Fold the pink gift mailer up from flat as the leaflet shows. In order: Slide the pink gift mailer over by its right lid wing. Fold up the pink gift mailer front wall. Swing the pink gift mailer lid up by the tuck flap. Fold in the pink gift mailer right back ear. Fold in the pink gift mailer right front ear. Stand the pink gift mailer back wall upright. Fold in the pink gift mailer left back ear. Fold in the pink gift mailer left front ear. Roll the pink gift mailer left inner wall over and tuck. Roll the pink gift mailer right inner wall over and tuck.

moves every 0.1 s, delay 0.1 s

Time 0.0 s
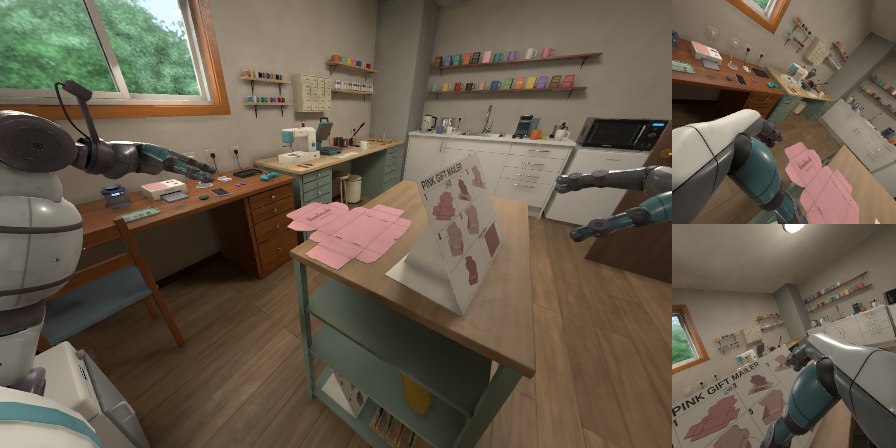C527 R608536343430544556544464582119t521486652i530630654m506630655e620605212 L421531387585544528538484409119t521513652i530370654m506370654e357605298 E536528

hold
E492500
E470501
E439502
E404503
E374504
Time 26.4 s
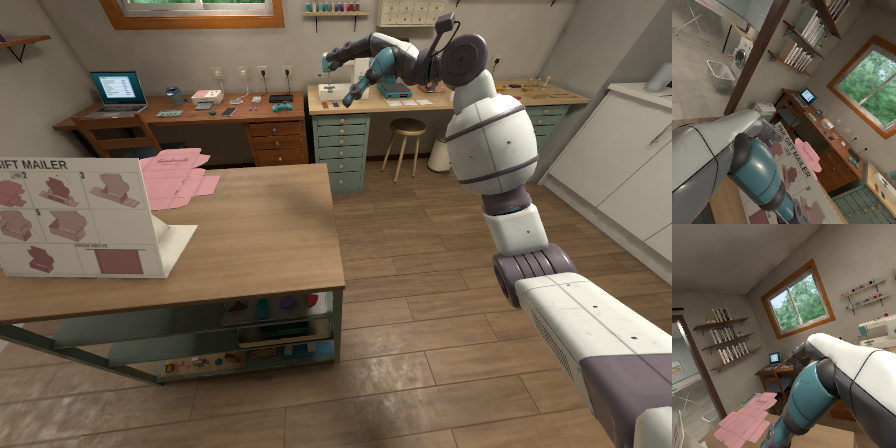C545 R504531402410544496478464591119t521486652i530630654m506630655e598597310 L334526312545544578589484457119t521513652i530370654m506370654e345602207 E494546

B502487504
B502490503
B502492503
B502495502
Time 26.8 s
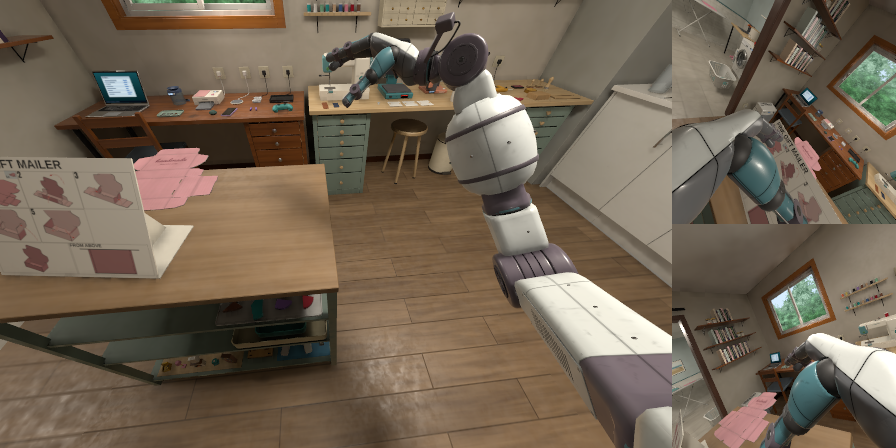C545 R504531402410544496478464591119t521486652i530630654m506630655e598597310 L334526312545544578589484457119t521513652i530370654m506370654e345602207 E494546

B501497501
hold
hold
hold
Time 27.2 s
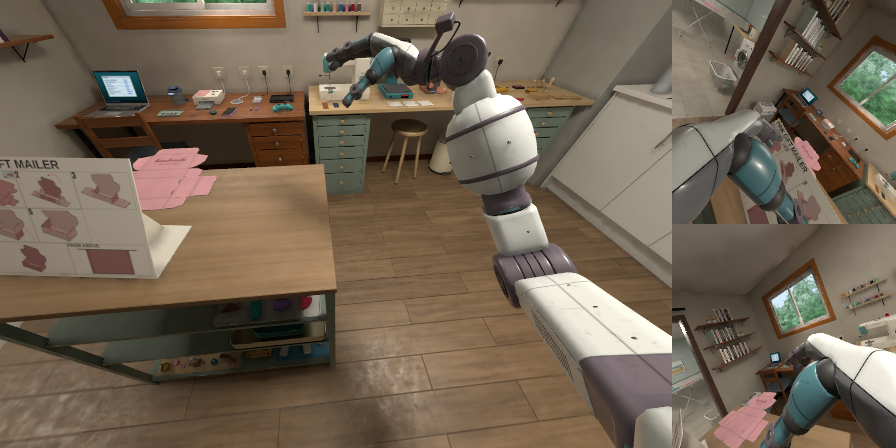C545 R504531402410544496478464591119t521486652i530630654m506630655e599597310 L334526312545544577589484457119t521513652i530370654m506370654e345602207 E494546

hold
hold
hold
B500499501
B500498502
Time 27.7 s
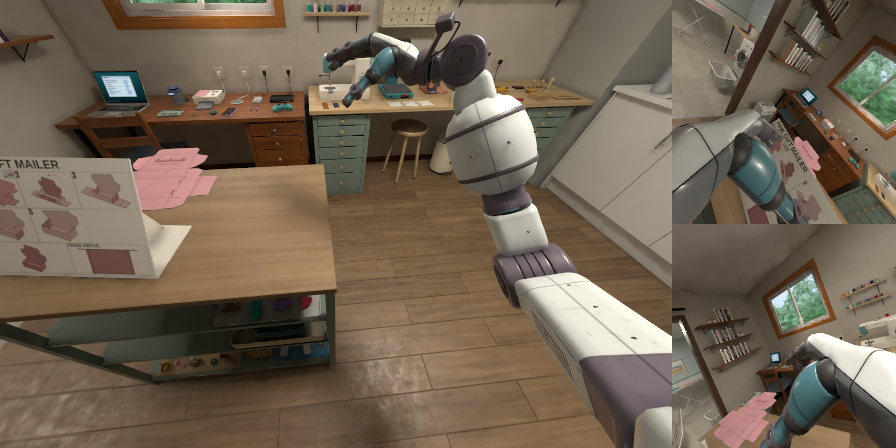C545 R504531402410544496478464591119t521486652i530630654m506630655e599597310 L334526312545544577589484457119t521513652i530370654m506370654e345602207 E494546

B501496503
B502495504
B502494505
B502492506
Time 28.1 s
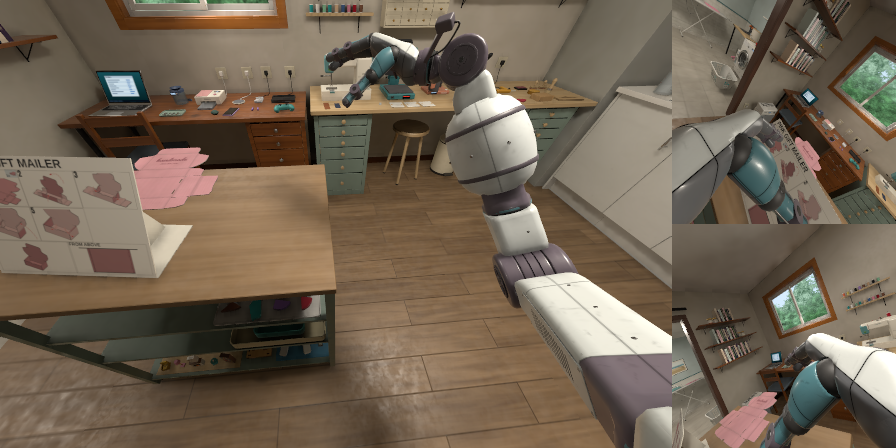C545 R504531402410544496478464591119t521486652i530630654m506630655e599597310 L334526312545544578589484457119t521513652i530370654m506370654e345602208 E494546

B502491507
B502489508
B503488509
B504487510
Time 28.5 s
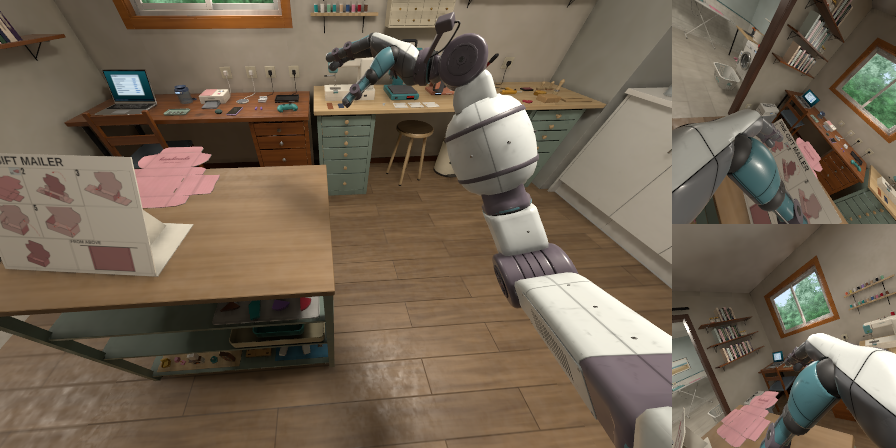C545 R504531402410544496478464591119t521486652i530630654m506630655e598597309 L334526312546544578589484457119t521513652i530370654m506370654e344602208 E494546

B504486511
B504484512
B504483513
B505482514
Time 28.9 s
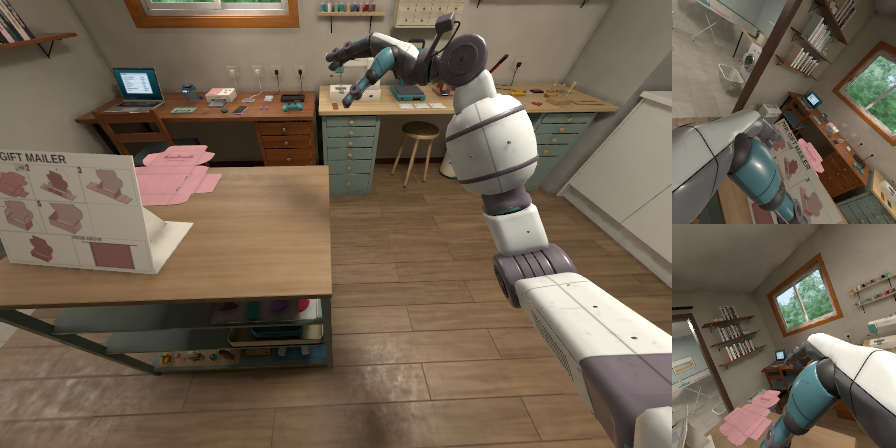C545 R504531402410544496478464591119t521486652i530630654m506630655e598597309 L334526312546544577589484457119t521513652i530370654m506370654e344602208 E494546

B505481515
B505479516
B506478517
B506477518
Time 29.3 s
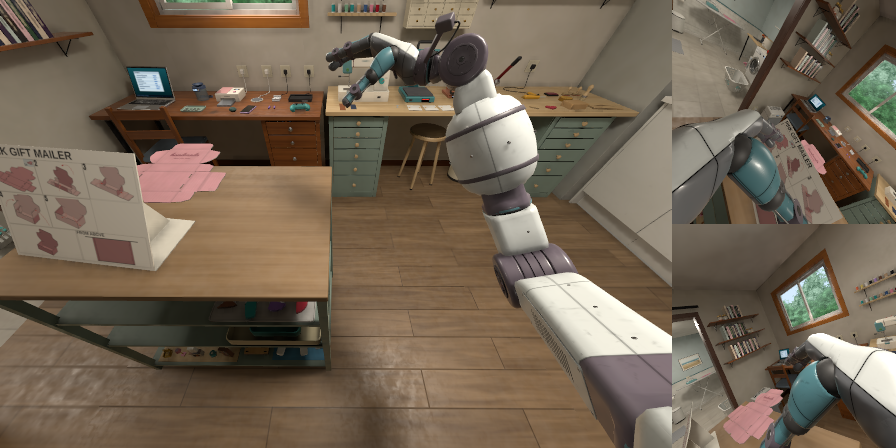C545 R504531402410544496478464591119t521486652i530630654m506630655e598597309 L334526312546544578589484457119t521513652i530370654m506370654e344602208 E494546

B506476519
B507474520
B507473521
B508472522
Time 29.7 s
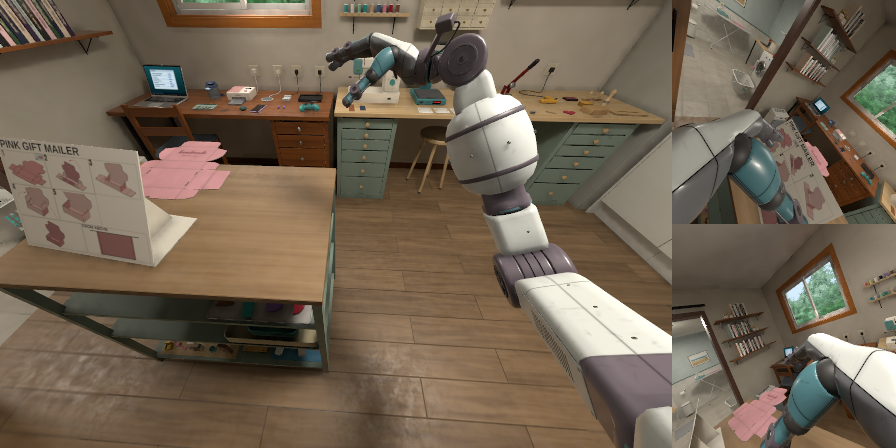C545 R504531402410544496478464591119t521486652i530630654m506630655e598597309 L334526312546544578589484457119t521513652i530370654m506370654e344602208 E494546

B508472522
B508471523
B508469524
B508468525
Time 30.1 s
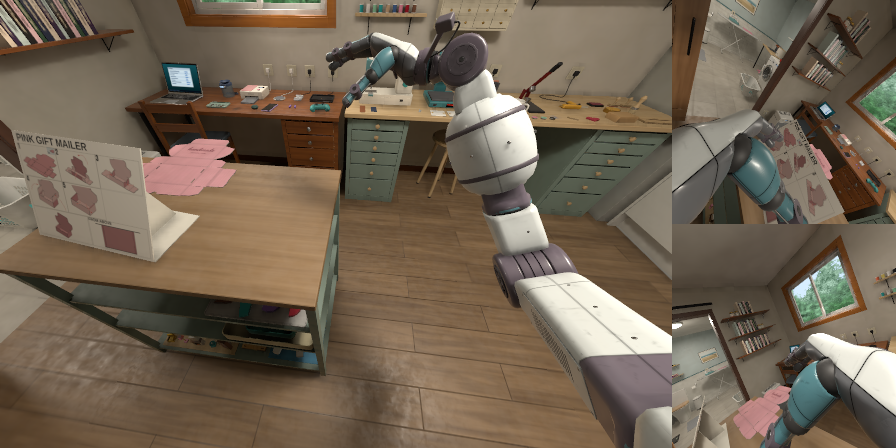C545 R504531402410544496478464591119t521486652i530630654m506630655e598597308 L334526312545544578589484457119t521513652i530370654m506370654e344602208 E494546

B509467525
B509467526
B509466527
B510465528
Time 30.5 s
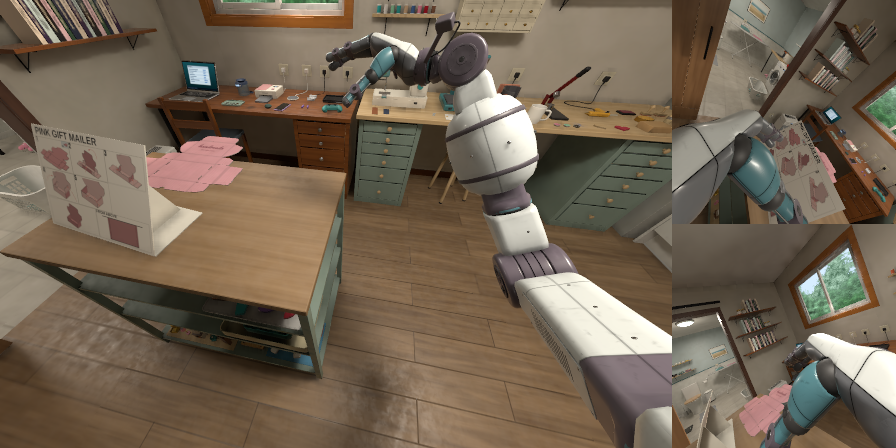C545 R504531402410544496478464591119t521486652i530630654m506630655e598597308 L334526312545544578589484457119t521513652i530370654m506370654e343602208 E494546

B510464528
B510463528
B510462529
B511461530
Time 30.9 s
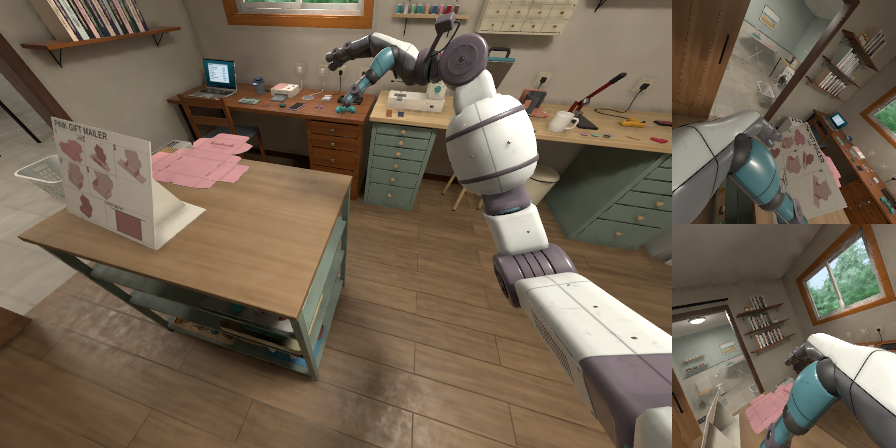C545 R504531402410544496478464591119t521486652i530630654m506630655e598597308 L334526312546544578589484457119t521513652i530370654m506370654e343602208 E494546

B511461531
B511461531
B511460531
B511459531
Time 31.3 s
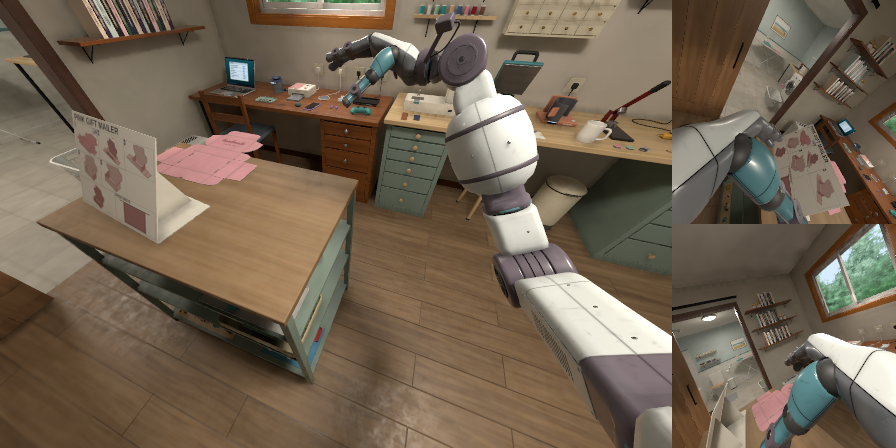C545 R504531402410544496478464591119t521486652i530630654m506630655e598597308 L334526312545544578589484457119t521513652i530370654m506370654e343602208 E494546

B511459532
B511458533
B512458533
B512457533
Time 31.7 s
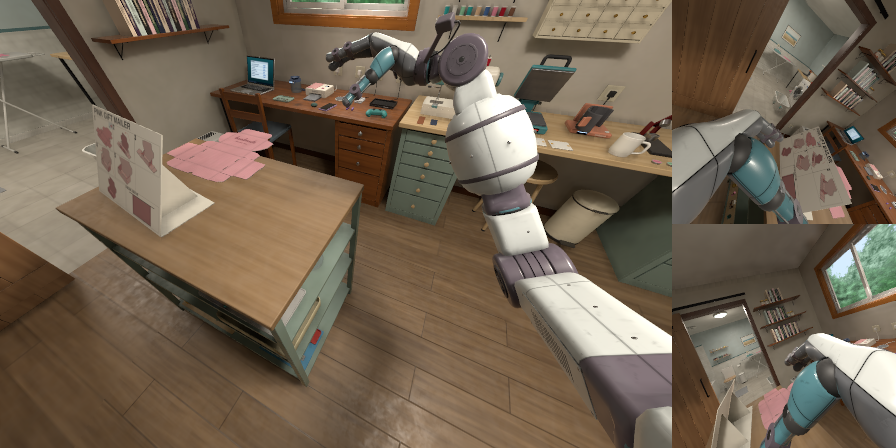C545 R504531402410544496478464591119t521486652i530630654m506630655e598597308 L334526312545544578589484457119t521513652i530370654m506370654e343602209 E494546

B512457533
B512457534
B512457534
B512457534
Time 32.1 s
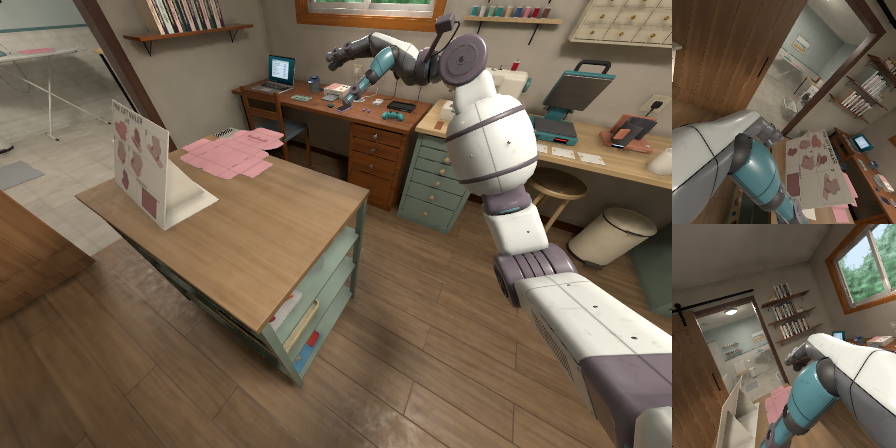C545 R504531402410544496478464591119t521486652i530630654m506630655e598597308 L334526312545544578589484457119t521513652i530370654m506370654e343602209 E494546

B512456534
B513456535
B513456535
B512456534
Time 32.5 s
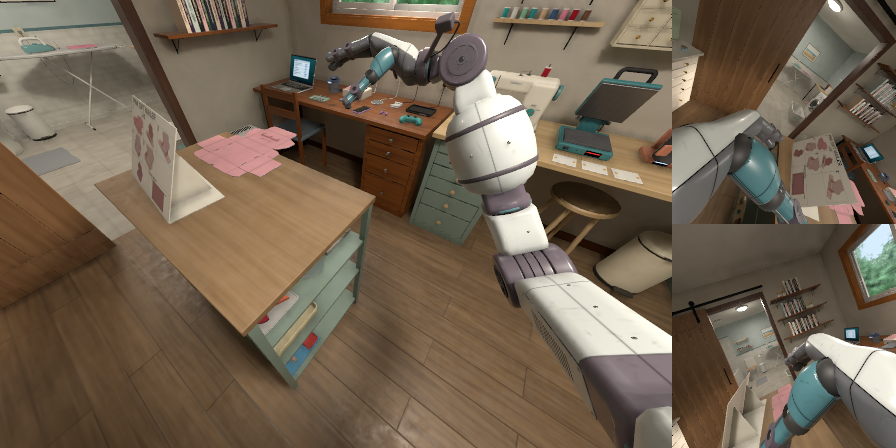C545 R504531402410544496478464591119t521486652i530630654m506630655e598597308 L334526312545544578589484457119t521513652i530370654m506370654e343602209 E494546

B512456534
B512456534
B512456535
B512456534
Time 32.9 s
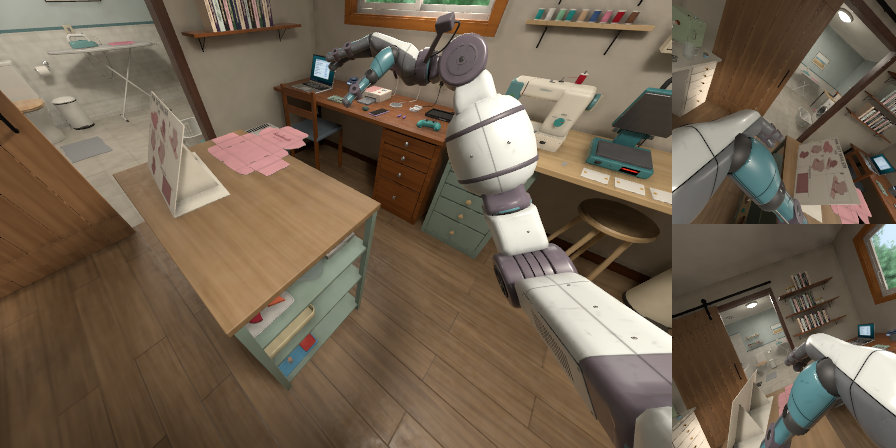C545 R504531402410544496478464591119t521486652i530630654m506630655e598597308 L334526312545544578589484457119t521513652i530370654m506370654e343602209 E494546

B512456534
B512456534
B512456534
B513457534
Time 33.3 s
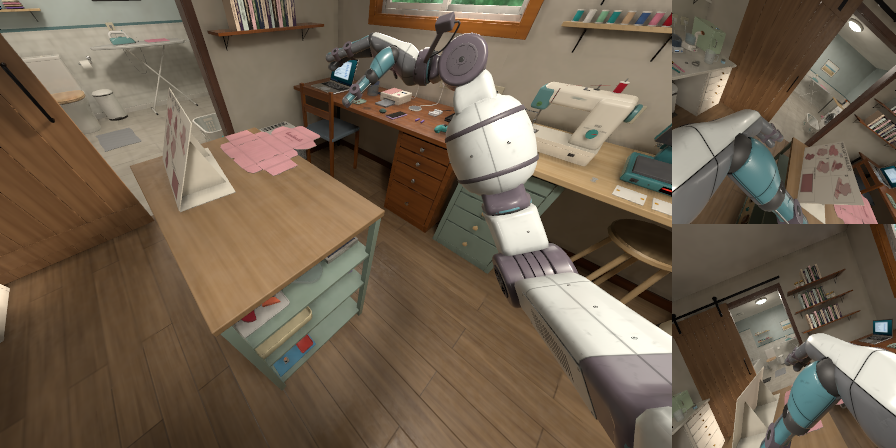C545 R504531402410544496478464591119t521486652i530630654m506630655e598597308 L334526312546544578589484457119t521513652i530370654m506370654e343602208 E494546

B512457533
B512458533
B511458533
B512459533
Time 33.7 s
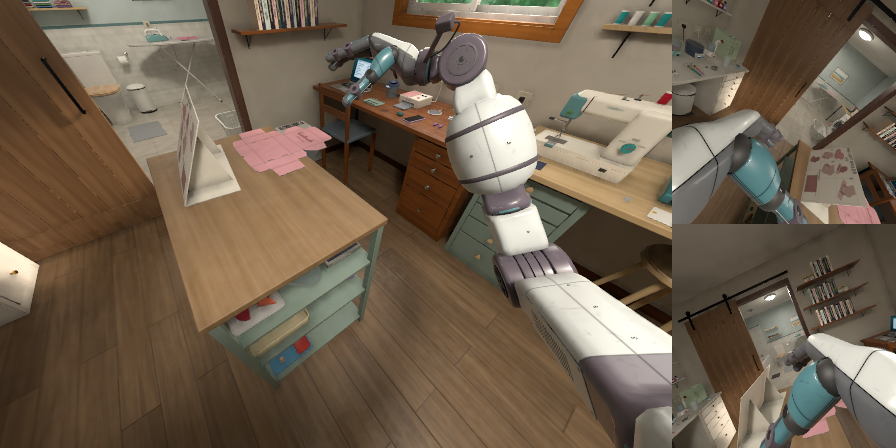C545 R504531402410544496478464591119t521486652i530630654m506630655e598597308 L334526312545544578589484457119t521513652i530370654m506370654e343602208 E494546

B511459532
B511459531
B511460531
B511460531
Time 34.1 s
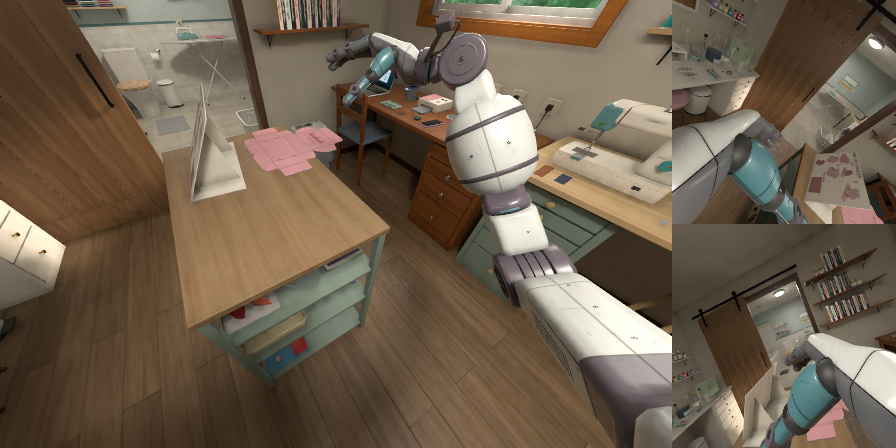C545 R504531402410544496478464591119t521486652i530630654m506630655e598597308 L334526312546544578589484457119t521513652i530370654m506370654e343602208 E494546

B511461531
B511462530
B510463529
B510464528
